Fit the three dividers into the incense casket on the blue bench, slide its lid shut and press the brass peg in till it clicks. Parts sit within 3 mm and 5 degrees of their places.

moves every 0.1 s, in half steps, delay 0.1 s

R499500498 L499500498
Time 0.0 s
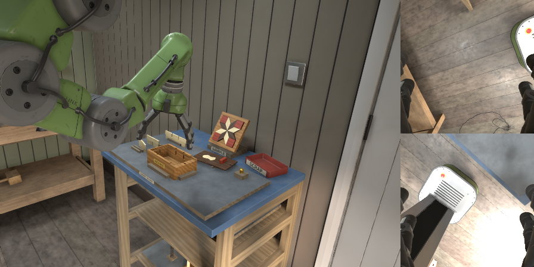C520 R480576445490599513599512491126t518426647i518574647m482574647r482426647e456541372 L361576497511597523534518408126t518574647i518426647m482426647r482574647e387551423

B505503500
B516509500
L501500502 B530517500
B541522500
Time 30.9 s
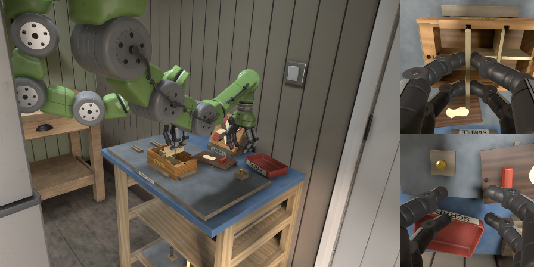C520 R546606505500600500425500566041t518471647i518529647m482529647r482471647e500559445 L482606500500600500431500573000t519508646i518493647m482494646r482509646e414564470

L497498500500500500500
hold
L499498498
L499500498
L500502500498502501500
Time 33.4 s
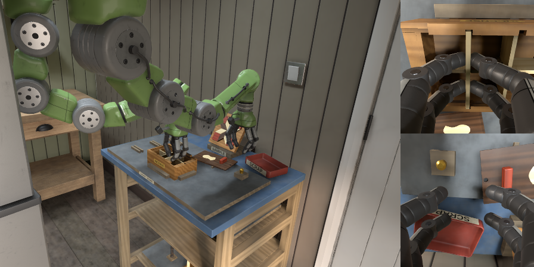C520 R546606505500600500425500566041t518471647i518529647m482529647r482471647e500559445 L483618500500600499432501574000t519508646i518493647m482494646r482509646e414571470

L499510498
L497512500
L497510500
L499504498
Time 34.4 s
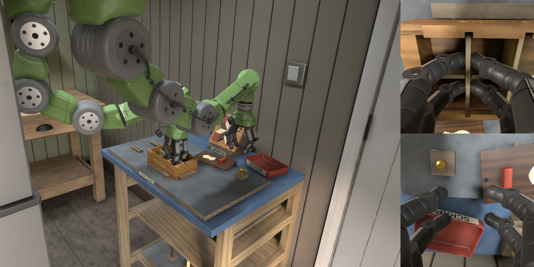C520 R546606505500600500425500566041t518471647i518528647m482528647r482472647e500559445 L483620500500600499432501574000t519508646i518493647m482494646r482509646e413572470

Rt500509498i500487497m500487497r500513497 Lt500502500i500499500m500499500r500501500
Rt500497502i500506502m500506502r500494502 Li500498499m500498499r500502499
L499500498t500502500i500498500m500498500r500502500
Ri500508502m500508502r500492502 L499496498t500509500i500489500m500489500r500509500
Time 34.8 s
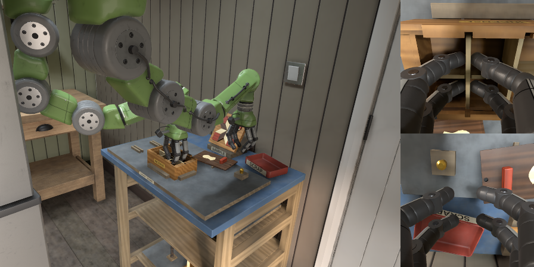C520 R546606505500600500425500566023t518479645i518518645m482518645r482482645e500559445 L483620500500600499432501574004t519511647i518491647m482492647r482511646e413572470

R494498499 L499490498t500514500i500485500m500484500r500514501
R483504507500498500500e492490503 L496476498t500517500i500482500m500481500r500518501e504498502
R469512515500494500500 L496460498t500515500i500484500m500483500r500516500
R447524529500490500500 L499438498500494500500r500510500
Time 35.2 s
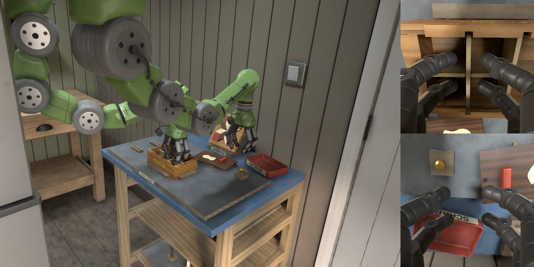C520 R545606506500600500425500566035t518474647i518525646m482525646r482475646e499559445 L483618500500600499432501574030t519524647i518478647m482478646r482523647e414572470

R435532537500488500500 L495428504500488500500
R440534536500490500500 L479426525500480500500
R457534526503492500500 L456440549498476501500
R475532510 L440462571498476501500
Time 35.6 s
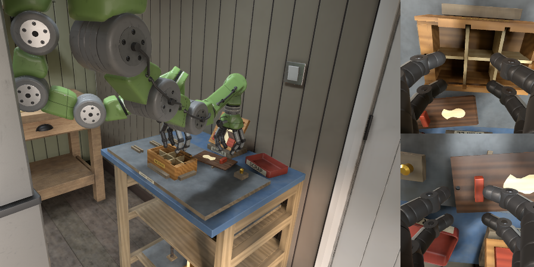C520 R534612513500600499420501560035t518474647i518525646m482525646r482475646e494559448 L481605502501600499427501568049t519533647i518468647m482467647r482533647e414566471

R490522503e496508498 L430486580501476502500e470466517
R499510498500498500500 L424500582501476502500
R500500497 L423500581501476502500
L423498581501474502500
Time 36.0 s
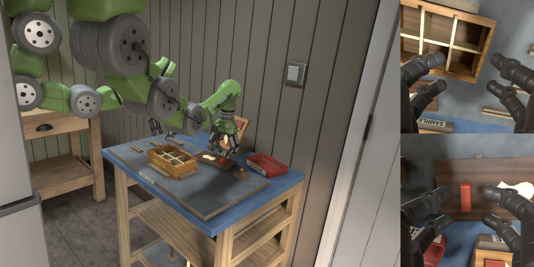C520 R531617515500600500419500558035t518474647i518525646m482525646r482475646e492561448 L468600518501600498416501555050t519533647i518467647m482467647r482533647e408560474

L422498576501474502500
L426498568501474502500
L433500561501476502500
L440500551501478502500
